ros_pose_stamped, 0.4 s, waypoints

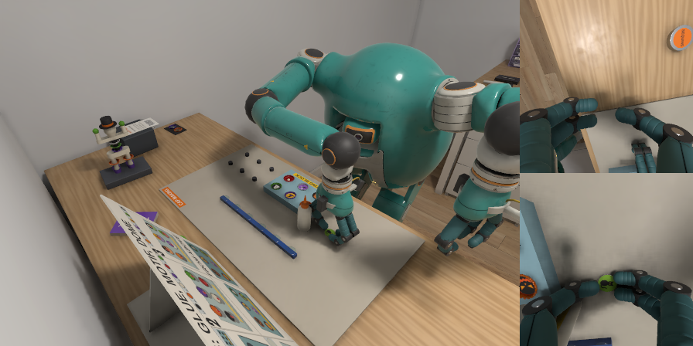R 450 158 9, -1 -2 -100, 9 100 -2, 17, tips 0 -17 129, 12 17 130, -12 17 130. L 395 389 117, 0 -1 -100, 97 -25 0, 21, tips 0 20 129, 12 -19 131, -12 -19 130. Base. Camera 880 443 557, -51 -63 -59, -75 66 -5
right_pose: {position: {x: 0.4497, y: 0.1577, z: 0.0087}, orientation: {x: -0.045, y: -0.999, z: 0.011, w: 0.006}}
right_gripper: {position: 0.0171}
right_thumb: {thumb_x: 0.0000, thumb_y: -0.0172, thumb_z: 0.1288}
right_index: {index_x: 0.0115, index_y: 0.0168, index_z: 0.1303}
right_middle: {middle_x: -0.0115, middle_y: 0.0171, middle_z: 0.1302}
left_pose: {position: {x: 0.3954, y: 0.3890, z: 0.1167}, orientation: {x: 0.789, y: 0.614, z: -0.003, w: 0.001}}
left_gripper: {position: 0.0215}
left_thumb: {thumb_x: 0.0000, thumb_y: 0.0198, thumb_z: 0.1291}
left_index: {index_x: 0.0115, index_y: -0.0186, index_z: 0.1305}
left_middle: {middle_x: -0.0115, middle_y: -0.0188, middle_z: 0.1304}
base: {forward: 0.0000, left: 0.0000, turn_left: 0.000}

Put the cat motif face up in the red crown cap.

right_pose: {position: {x: 0.4325, y: 0.1351, z: 0.0458}, orientation: {x: -0.135, y: -0.991, z: 0.010, w: 0.005}}
right_gripper: {position: 0.0143}
right_thumb: {thumb_x: 0.0000, thumb_y: -0.0159, thumb_z: 0.1283}
right_index: {index_x: 0.0115, index_y: 0.0152, index_z: 0.1299}
right_middle: {middle_x: -0.0115, middle_y: 0.0154, middle_z: 0.1299}
left_pose: {position: {x: 0.3950, y: 0.3889, z: 0.1173}, orientation: {x: 0.789, y: 0.614, z: -0.002, w: 0.001}}
left_gripper: {position: 0.0217}
left_thumb: {thumb_x: 0.0000, thumb_y: 0.0200, thumb_z: 0.1291}
left_index: {index_x: 0.0115, index_y: -0.0182, index_z: 0.1304}
left_middle: {middle_x: -0.0115, middle_y: -0.0184, middle_z: 0.1303}
base: {forward: 0.0000, left: -0.0001, turn_left: 0.000}
